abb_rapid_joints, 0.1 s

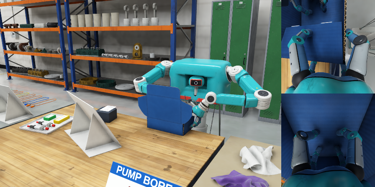R joints 72 27 -67 86 74 -91 115, 468 -67 815, 0 0 -100, 72 -70 0, 58, tips 0 -36 123, 36 0 123, 0 36 123, -36 0 123. L joints 55 54 -61 121 -113 54 -62, 416 88 845, 21 -57 -79, -77 -60 22, 95, tips 0 58 124, 56 0 124, 0 -51 124, -51 0 124. Torso joints 388. Base. Camera 1825 674 1454, -80 -54 -26, -56 83 -2
T_ROB_R: MoveAbsJ [72.3,27.2,-66.8,86.3,73.9,-90.6,114.5], vmax, fine, tool0;
T_ROB_R: g_MoveTo 58.1;
T_ROB_R: Set_thumb [0.0,-35.8,123.5];
T_ROB_R: Set_index [35.7,0.0,123.2];
T_ROB_R: Set_middle [0.0,35.6,123.2];
T_ROB_R: Set_ring [-35.6,0.0,123.2];
T_ROB_L: MoveAbsJ [55.1,53.7,-61.3,121.0,-113.0,54.1,-62.2], vmax, fine, tool0;
T_ROB_L: g_MoveTo 95.2;
T_ROB_L: Set_thumb [0.0,57.6,123.5];
T_ROB_L: Set_index [56.0,0.0,123.7];
T_ROB_L: Set_middle [0.0,-51.0,123.8];
T_ROB_L: Set_ring [-51.3,0.0,124.0];
Set_torso [388.4];
Set_base [0.0,0.0,0.0];

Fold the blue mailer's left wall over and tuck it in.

T_ROB_R: MoveAbsJ [71.2,27.3,-67.2,85.9,73.4,-89.3,113.8], vmax, fine, tool0;
T_ROB_R: g_MoveTo 61.9;
T_ROB_R: Set_index [34.9,0.0,123.3];
T_ROB_R: Set_middle [0.0,39.7,125.0];
T_ROB_R: Set_ring [-36.1,0.0,124.6];
T_ROB_L: MoveAbsJ [57.4,52.4,-62.3,120.7,-112.9,58.4,-59.6], vmax, fine, tool0;
T_ROB_L: g_MoveTo 87.4;
T_ROB_L: Set_thumb [0.0,53.2,124.1];
T_ROB_L: Set_index [51.5,0.0,124.3];
T_ROB_L: Set_middle [-1.0,-48.5,123.8];
T_ROB_L: Set_ring [-49.2,0.0,123.9];
